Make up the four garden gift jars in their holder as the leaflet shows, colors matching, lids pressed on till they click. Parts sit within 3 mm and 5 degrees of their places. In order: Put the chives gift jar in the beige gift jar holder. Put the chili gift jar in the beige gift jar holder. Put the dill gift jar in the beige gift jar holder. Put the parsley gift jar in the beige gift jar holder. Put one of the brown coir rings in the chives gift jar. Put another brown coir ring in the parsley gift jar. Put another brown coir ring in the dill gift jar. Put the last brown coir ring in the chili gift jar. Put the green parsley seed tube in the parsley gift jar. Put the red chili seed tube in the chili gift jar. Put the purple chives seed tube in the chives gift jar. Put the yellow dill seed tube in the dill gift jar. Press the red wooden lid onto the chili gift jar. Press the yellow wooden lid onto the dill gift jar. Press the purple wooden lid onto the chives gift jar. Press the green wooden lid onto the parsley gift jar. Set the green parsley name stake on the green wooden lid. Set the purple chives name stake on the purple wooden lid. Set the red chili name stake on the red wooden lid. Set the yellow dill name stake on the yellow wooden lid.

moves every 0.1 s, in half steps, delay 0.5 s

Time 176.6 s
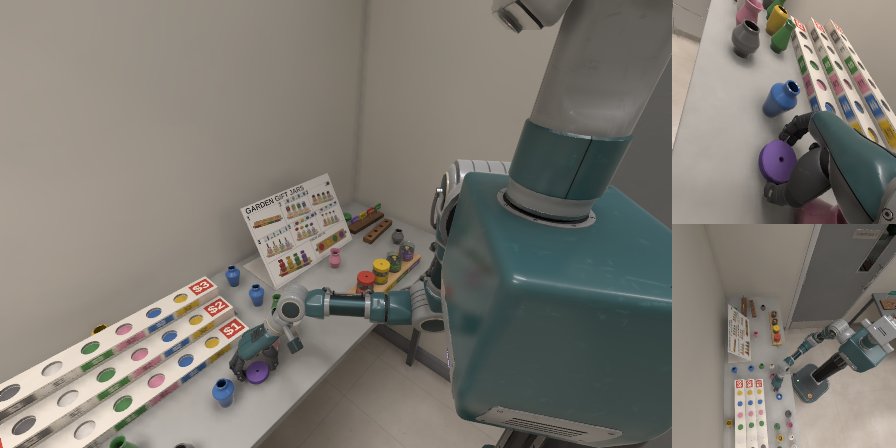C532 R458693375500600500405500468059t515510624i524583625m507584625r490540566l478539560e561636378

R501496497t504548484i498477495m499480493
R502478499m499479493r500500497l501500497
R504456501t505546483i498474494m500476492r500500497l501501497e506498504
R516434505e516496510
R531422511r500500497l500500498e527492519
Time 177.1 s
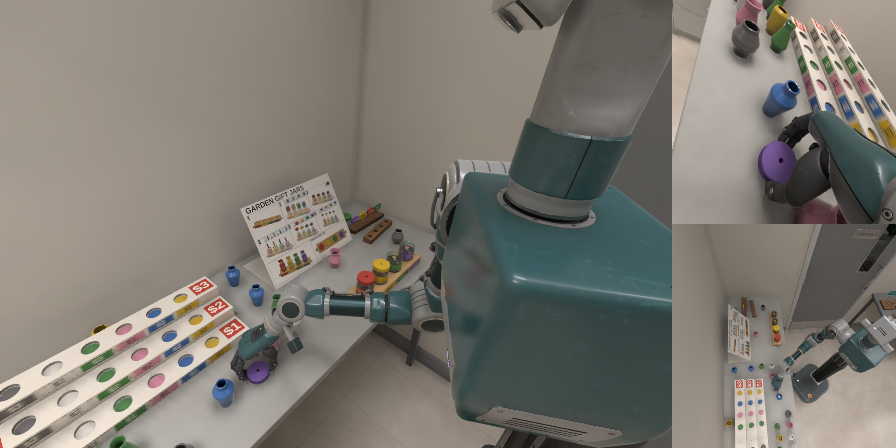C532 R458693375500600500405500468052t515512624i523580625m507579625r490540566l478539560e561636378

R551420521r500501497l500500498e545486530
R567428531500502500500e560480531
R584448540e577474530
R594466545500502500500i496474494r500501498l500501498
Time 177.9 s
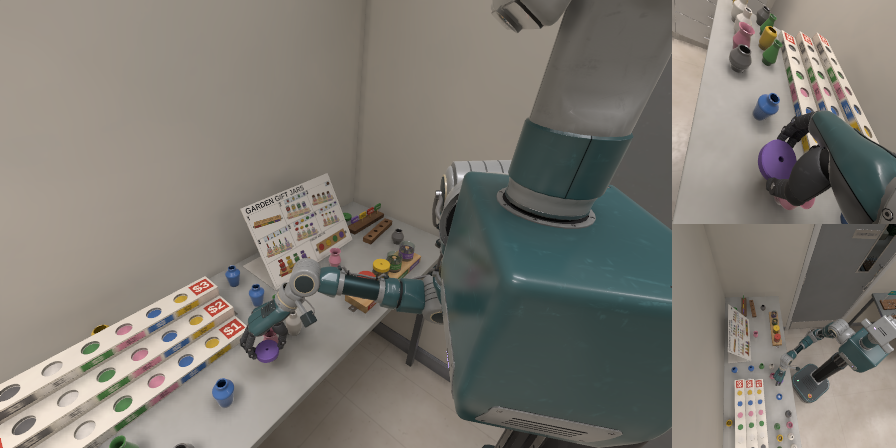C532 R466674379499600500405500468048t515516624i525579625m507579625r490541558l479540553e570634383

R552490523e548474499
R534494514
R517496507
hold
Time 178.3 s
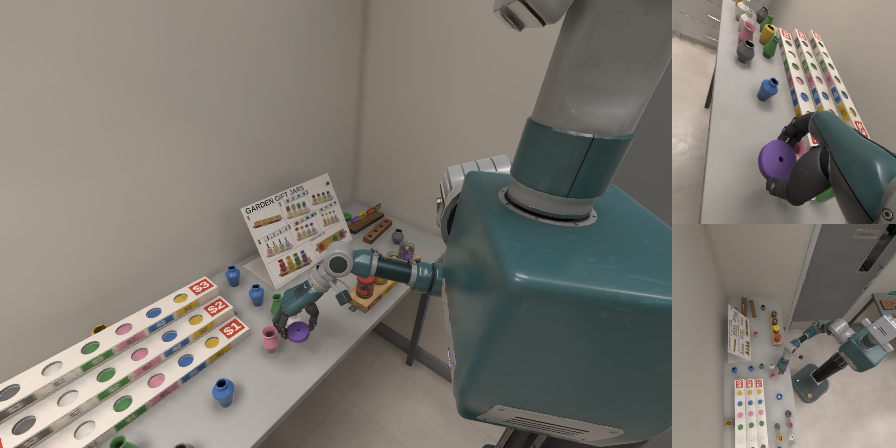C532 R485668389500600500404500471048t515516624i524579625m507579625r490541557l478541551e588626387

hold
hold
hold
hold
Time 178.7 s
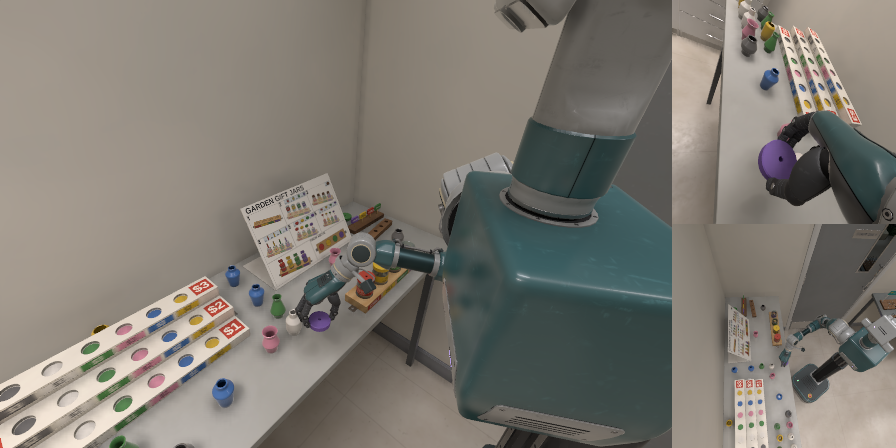C532 R497666394499600500404499471048t515516624i524579625m507579625r490542556l478541551e599620388

R499502496
hold
hold
hold
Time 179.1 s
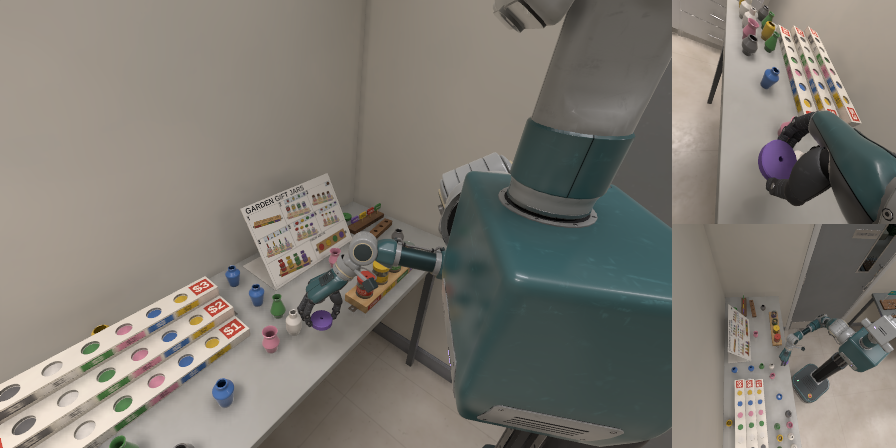C532 R498665395499600500404499471048t515516624i524579625m507579625r490542556l478541551e600620388

hold
B503496496
B508489488
B515480478
B521472469
B526464461
B531458454
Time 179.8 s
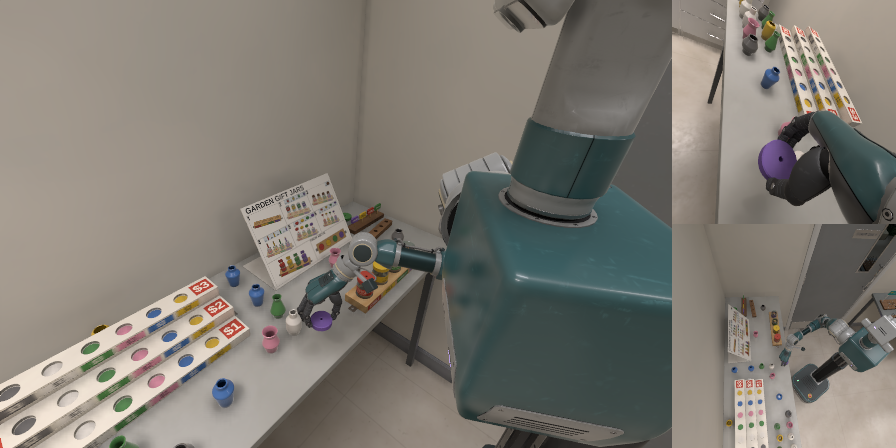C532 R498666395500600500404500471048t515516624i524579625m507579625r490542556l478541551e600620388

B534453448
B536449444
B537446441
B539445440
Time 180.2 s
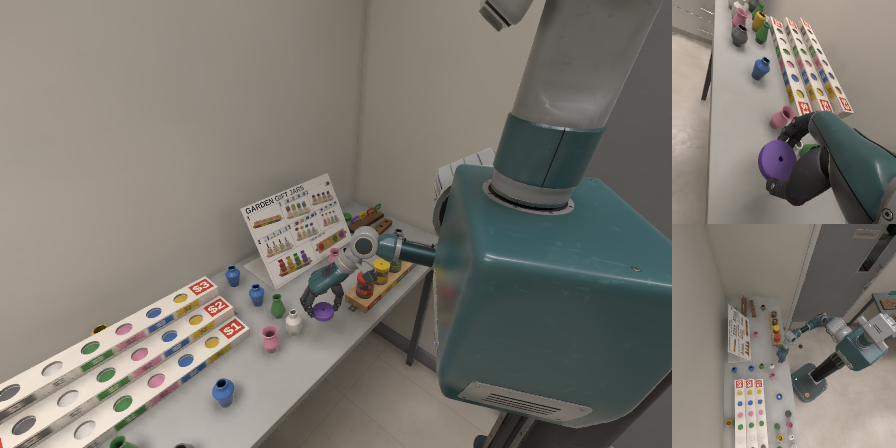C532 R499665405499600500403499476048t515516624i524579625m507579625r490542556l478541551e600620393

B539446440
B537448443
B535451446
B532455451
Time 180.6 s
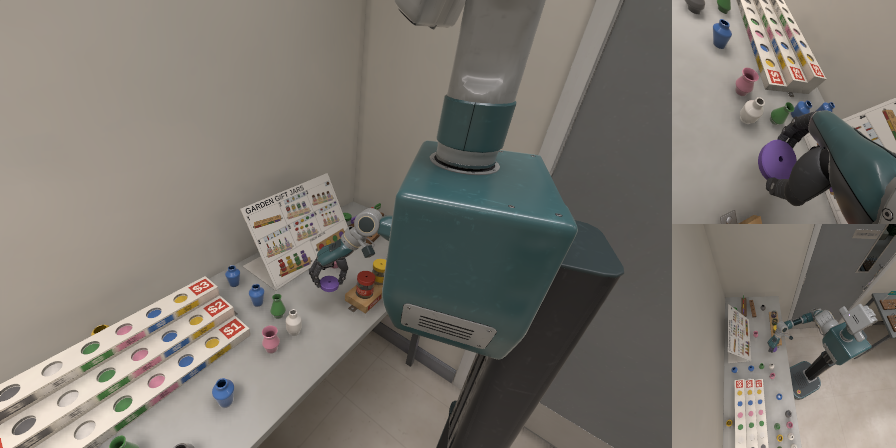C532 R503666434500600500400500490048t515516624i524579625m507579625r490542556l478541551e602620408

R502498496 B528460456
B524467464
B519475472
Rt506546482m499477493r499501500 B513484481
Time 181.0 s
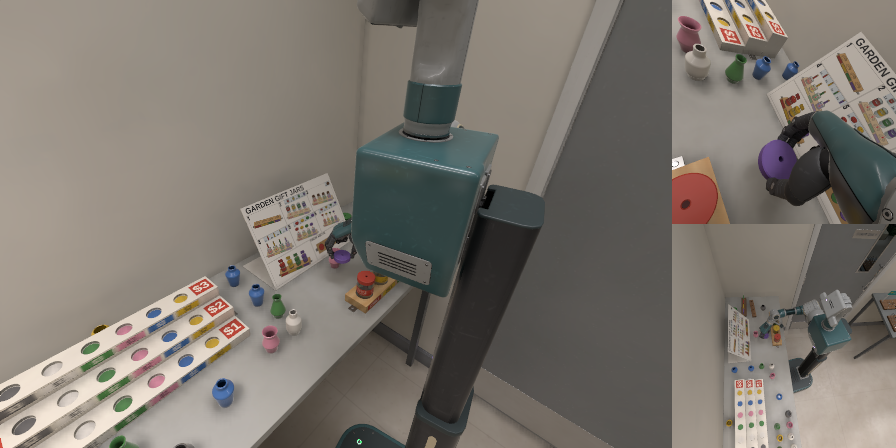C532 R514666468500600500400500507048t515516624i524579625m507579625r490542556l478541551e608620425

B506492490
hold
hold
hold
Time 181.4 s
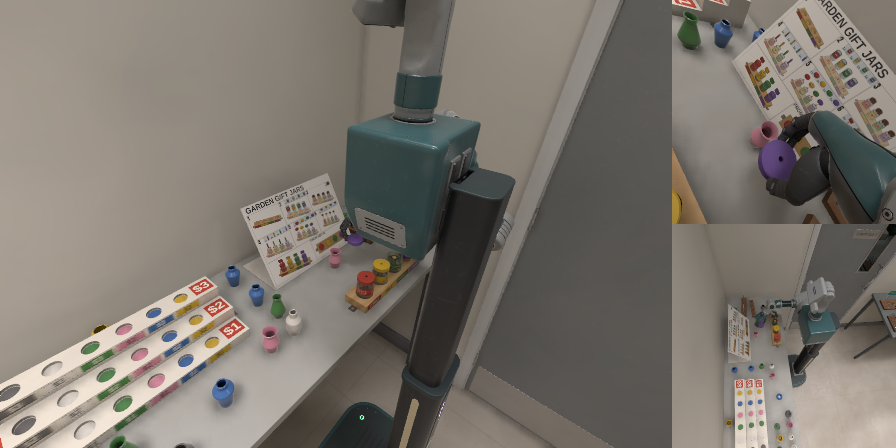C532 R526666492500600500402500519048t515516624i524579625m507579625r490542556l478541551e614620437

hold
hold
hold
hold
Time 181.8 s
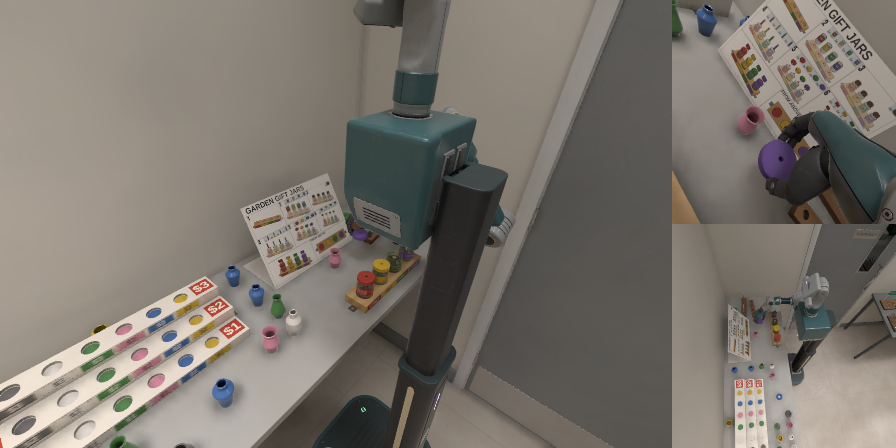C532 R530666498500600500403500523048t516516624i524580625m506579625r490543556l478541551e616620440

hold
R522496496
R549494496500502500500
R580492495
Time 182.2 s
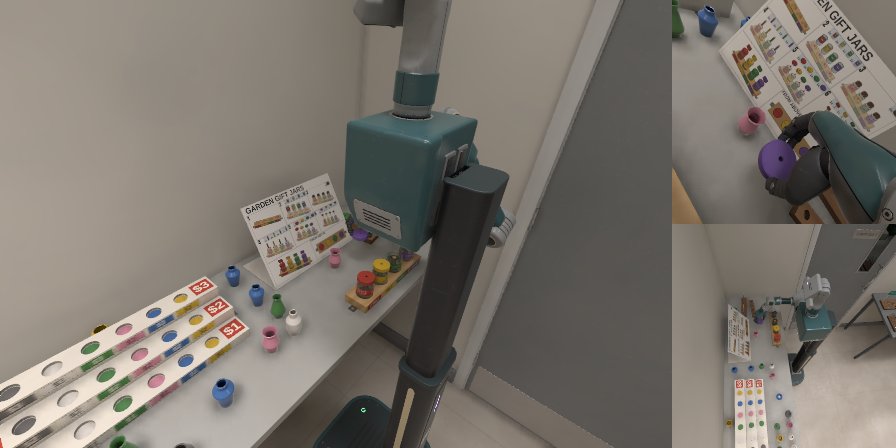C532 R530666497500600500403500523048t516516624i524580625m506579625r490543556l478541551e616620440

R596490493500504500500
R607488492e553444448
R607488492501504499500
R609490494e534450445
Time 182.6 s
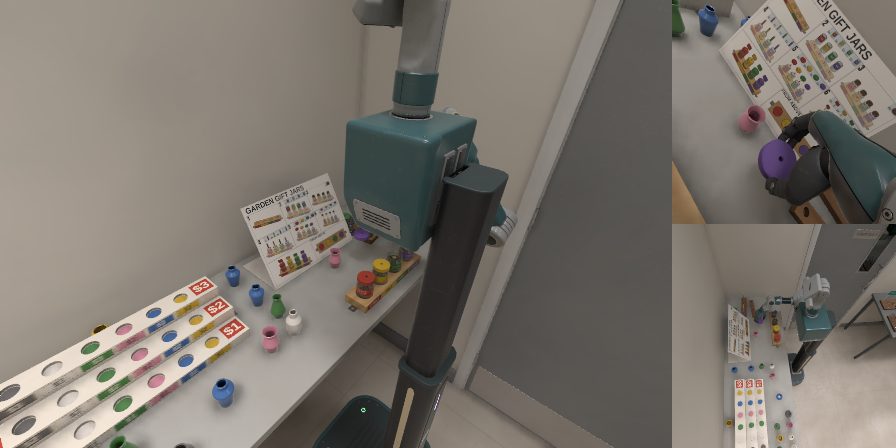C532 R533665497500600500403500523048t516516624i524580625m506579625r490543556l478541551e616619440

R603494494500504497500e510476439
R582508496e486508444
R555524496499502499500t504546483e471526457
R527534497e477524481
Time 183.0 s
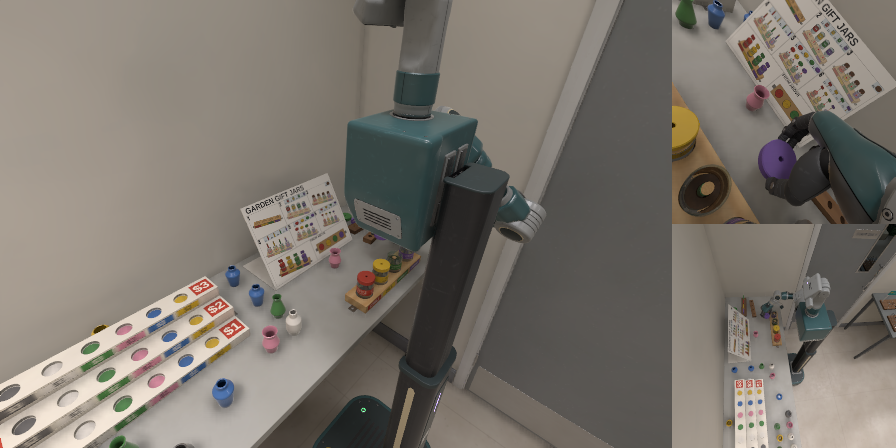C532 R553663496499600500403499525048t516516624i524580625m506579625r490543556l478541551e627609431

R508532500
R499522501
R497508500
hold
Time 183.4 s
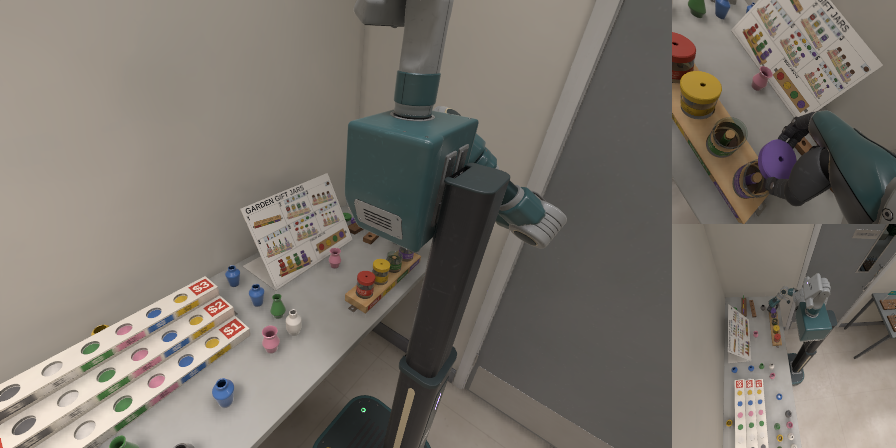C532 R572663495500600501404500527048t516516624i524580625m506579625r490543556l478541551e630604419

hold
hold
hold
R494498500
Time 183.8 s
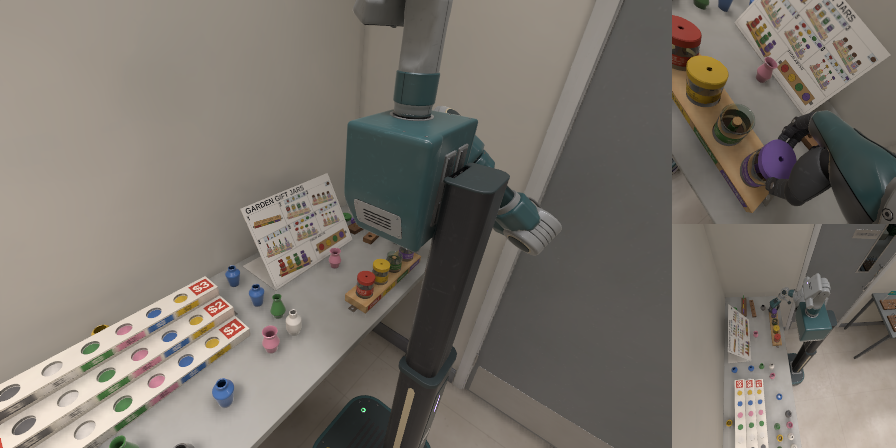C532 R575669495500600500404500527048t516516624i524580625m506579625r490543556l478541551e626607416

hold
hold
Rt503546482
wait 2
R501506499
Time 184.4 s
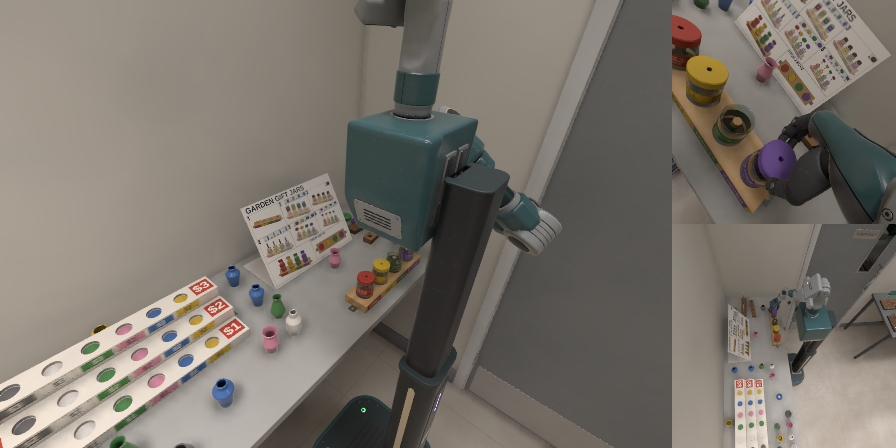C532 R574668495500600500404500527048t516516624i524580625m506579625r490543556l478541551e626607416

R504512496497500500500
R501514496
R500512497
R497514500
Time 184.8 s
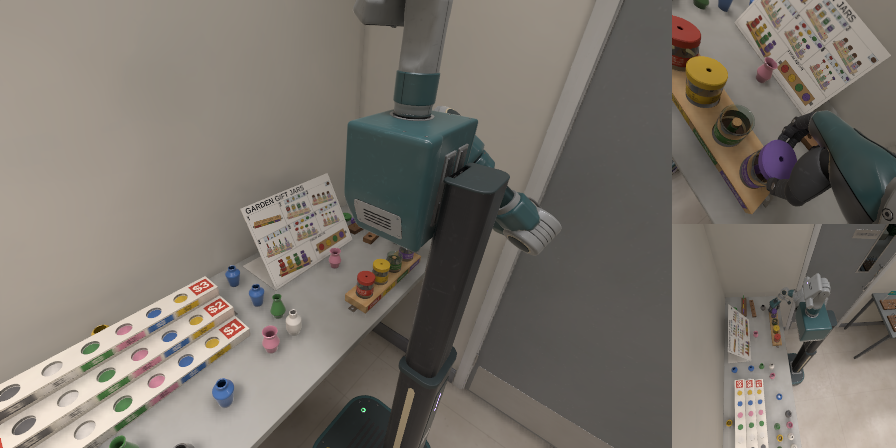C532 R574668495500600500404500527048t514516624i524579625m506579625r490543556l478541551e626607416

R497516500
R497518500
R499518499
R499510501
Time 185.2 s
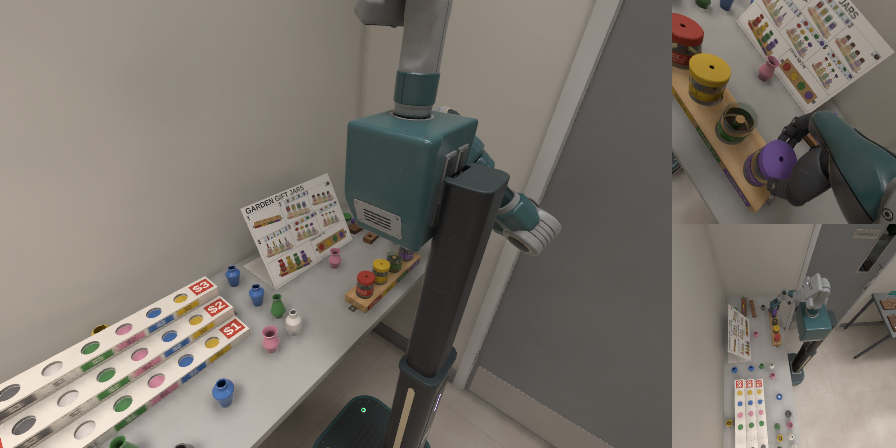C532 R575670495500600499404500527048t514516624i524579625m506579625r490543556l478541551e626608416

R499500501
R499492501
R499486499
hold
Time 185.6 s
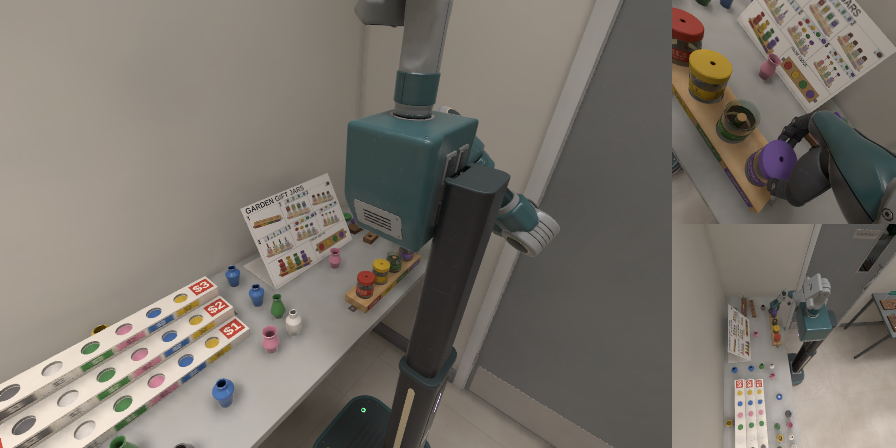C532 R575672494500600499404500527048t514516624i524579625m506579625r490543556l478541551e626608417

Rt507546483
hold
hold
R497498500
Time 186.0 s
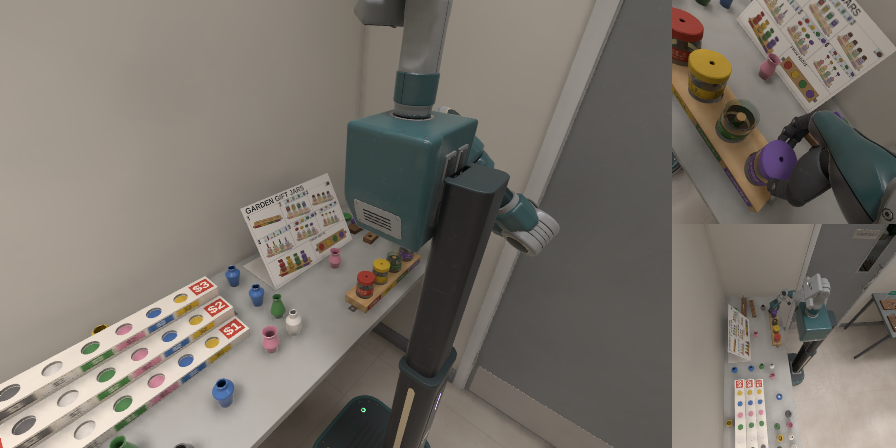C532 R575672495500600499404500527048t513516624i524579625m506579625r490543556l478541551e626608417

hold
R497500500
R497504500
R497506500
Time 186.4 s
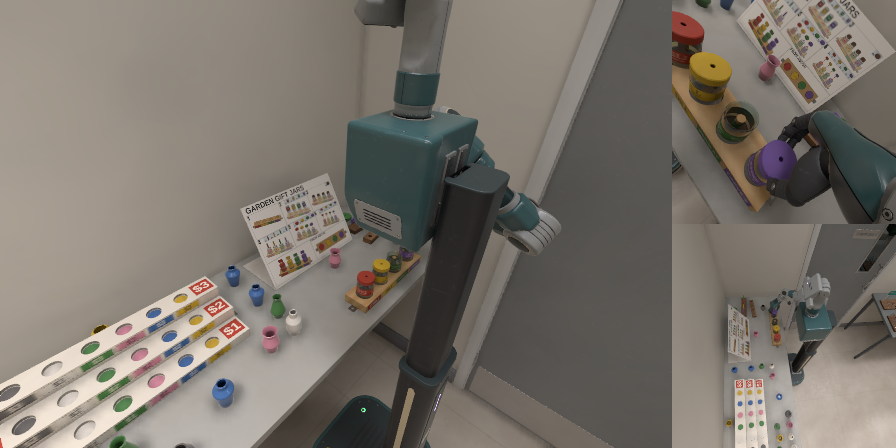C532 R575671494500600499404501527048t514516624i524579625m506579625r490543556l478541551e626608416

R497508500
R497506500
hold
hold
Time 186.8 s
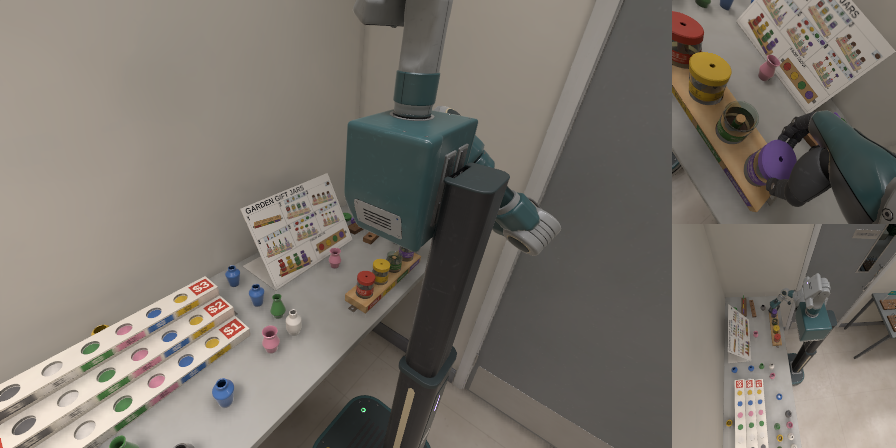C532 R575671495500600499404500527048t515516624i524579625m506579625r490543556l478541551e626608416

Rt504536490i498480497m500483496
Rt501513498i499493499m500494499
Rt500499500i500501500m500501500
Rt500499500i500501500m500501500
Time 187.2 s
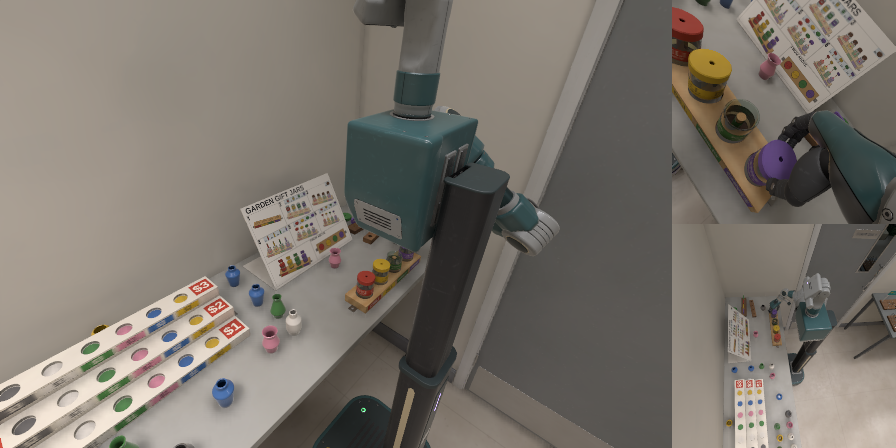C532 R575672495500600499404500527049t515515624i524579625m506579625r490543556l478541551e626608417

Rt500499500i500502500m500502500
Rt500499500i500502500m500502500
Rt500495500i500505500m500505500r500499501l500499501
Rt500491499i500508500m500508500r500500503
Rt500494500i500505500m500505500r500498506l500499504
Rt500498500i500501500m500501500r500499504l501499504
R497498500t500502500i500498500r501497504l501499506
R497482500r500498503
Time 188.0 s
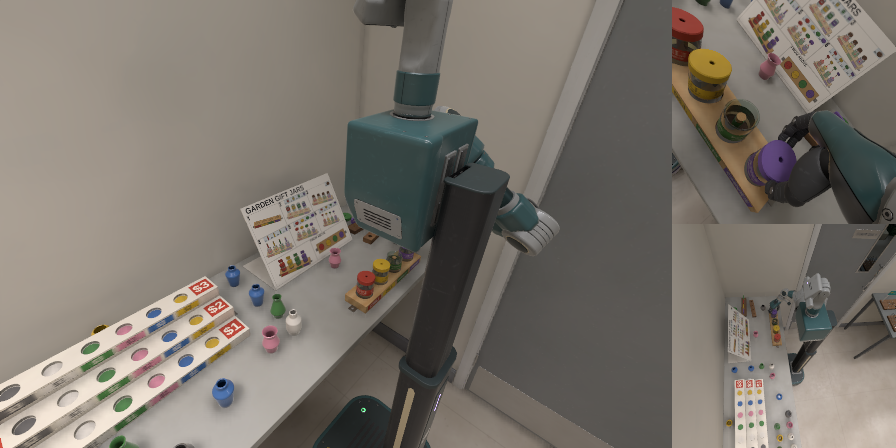C532 R575672495500600499404500527055t515512624i524582625m506582625r490543556l478541551e626608417

R496464502r500499503l501500504
R489454509500502500500
R480458525500504500500r500501502
R463476550500508500500
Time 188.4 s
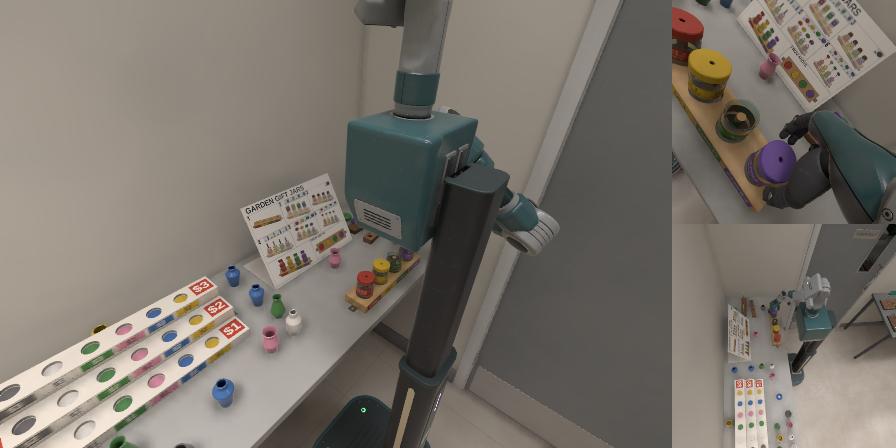C532 R575672495500600499404500527067t515505624i524588625m506587625r490541561l478540555e626608417

R447496573500512500500
R436508588500514500500
R433512594500514500500e460544591
R433512594501514499500e453542590
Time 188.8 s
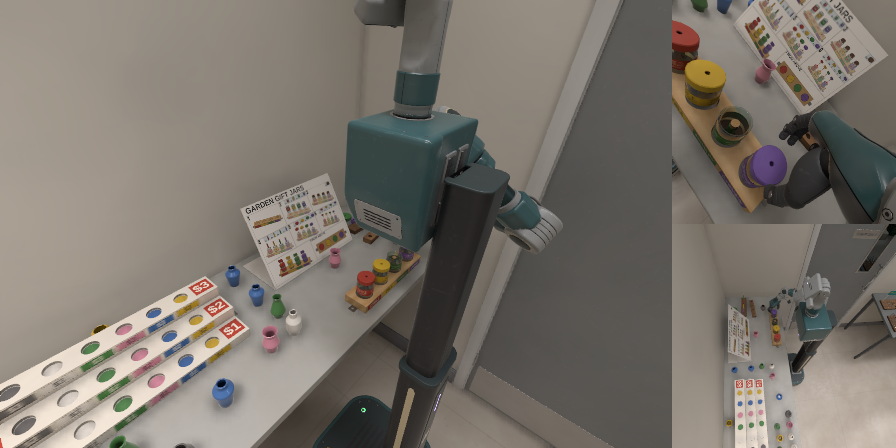C532 R574665496500600499404500528064t515507624i524587625m506587625r490540565l479539559e627607417

R432512592503514500500
R432510592503516500500
R435512592501516501500
R435512592501514501500
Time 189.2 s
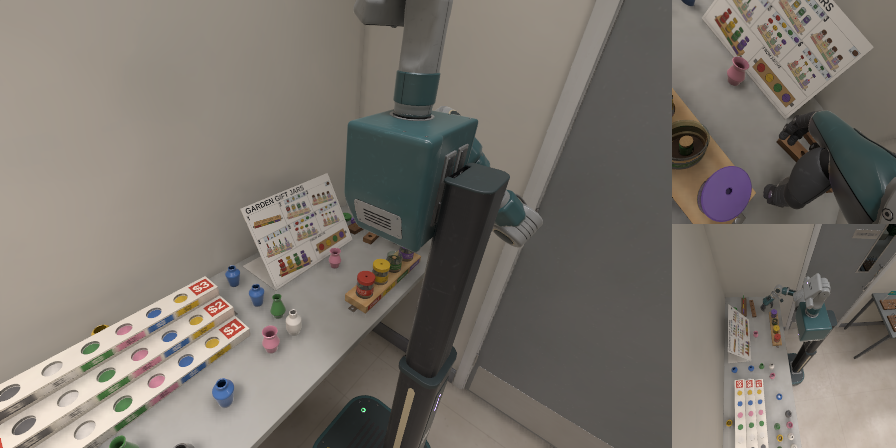C532 R564665511500600499407500536064t515507624i524587625m506587625r490540566l479539560e625612431

R435512592503514500500
R432510592503516500500
R433510591503516500500
R433510591503514500500e413504572
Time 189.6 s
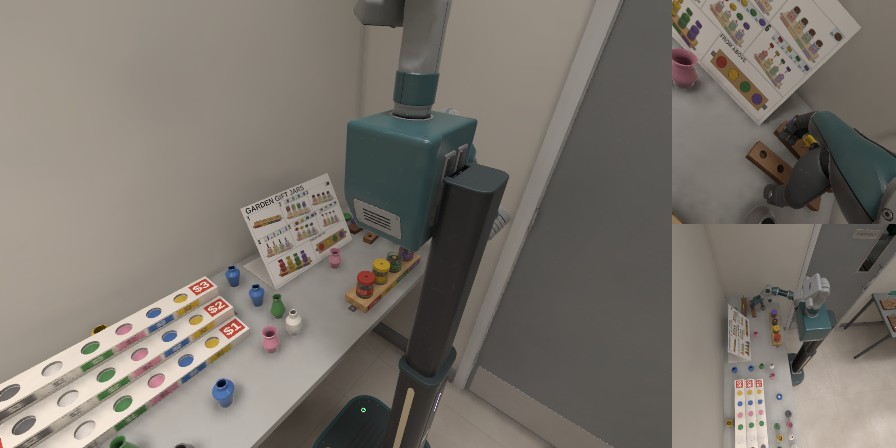C532 R551668530500600499411501545064t515507624i524587625m506587625r490540566l479539560e615619449

R435512589503514500500e407498569
R434514586501514501500e403490568
R440518583501514501500e407482564
R455530561503510500500
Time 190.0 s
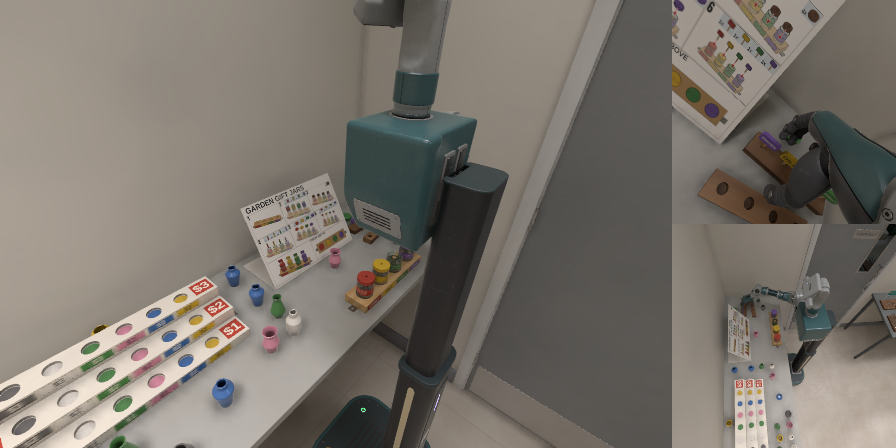C532 R538670549500600499416500554064t515507624i524587625m506587625r490540566l479539560e601622465

R469542537503506500500
R486544512
R496534502
R501518496
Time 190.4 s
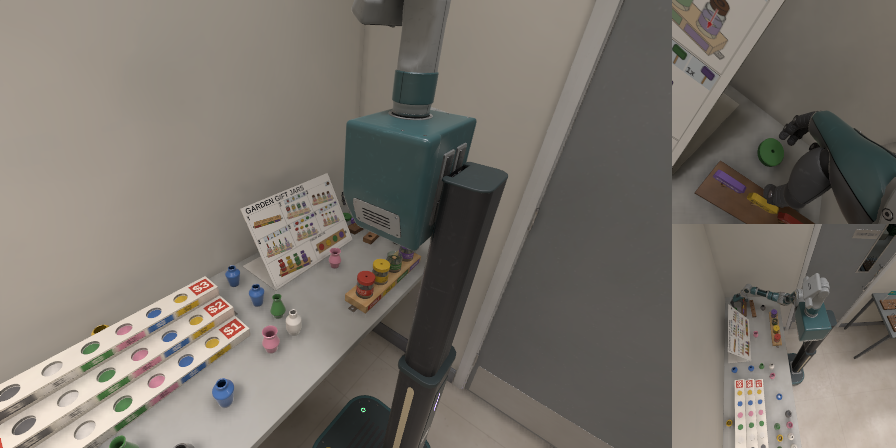C532 R525673568500600499422500562064t515507624i524587625m506587625r490540566l479539560e583622480

R500506494
hold
hold
hold
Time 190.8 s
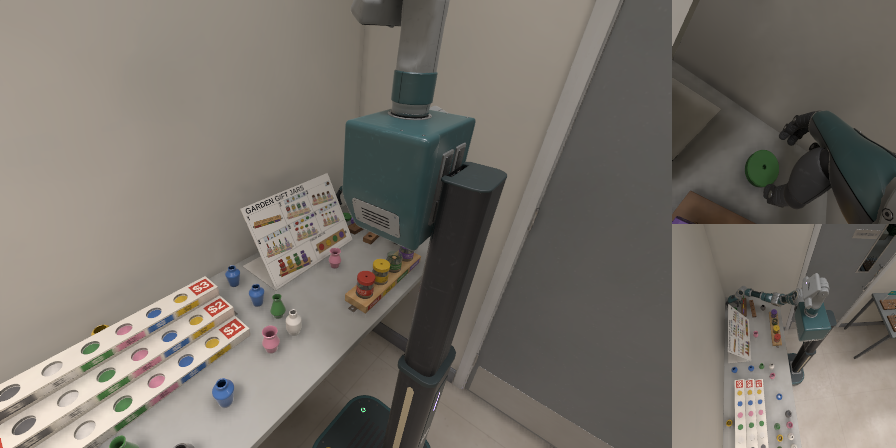C532 R520681576500600500424500565064t515507624i524587625m506587625r490540566l479539560e571619487

R500498497
R500502497
R500522497500502500500
R501544496
R500550494
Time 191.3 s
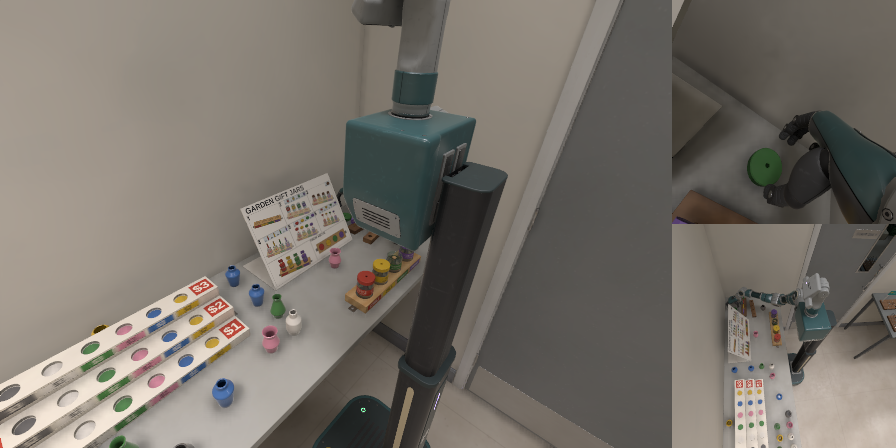C532 R520683576500600500424500565064t515507624i524587625m506587625r490540566l479539560e570619487

R500538497
R501520496
R501506496
hold
hold
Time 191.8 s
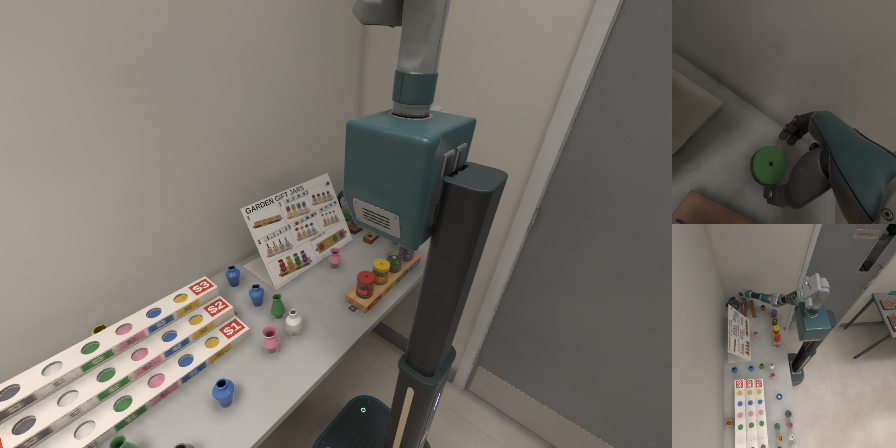C532 R520687576500600500425500566064t515507624i524587625m506587625r490540566l479539560e568619487

hold
hold
hold
R503494494
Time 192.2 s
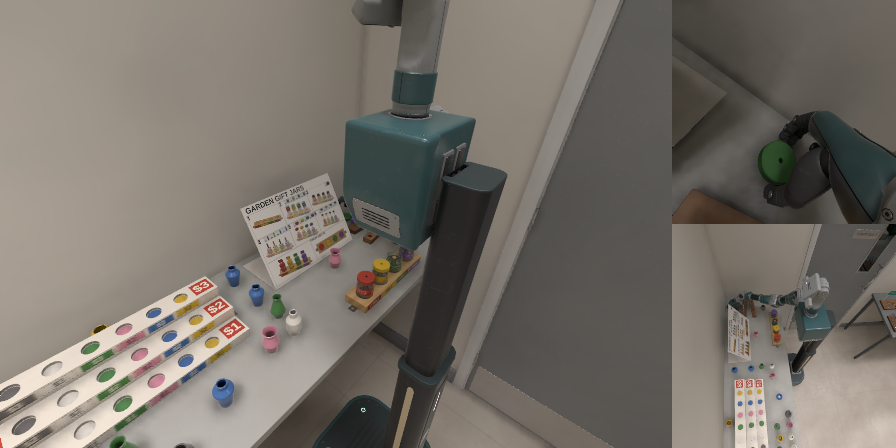C532 R520693576500600500425500566064t515507624i524587625m506587625r490540566l479539560e566619488

hold
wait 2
Rt500504501i500498500m500498500
Rt500506501i500495500m500495500
Rt500506500i500495500m500495500
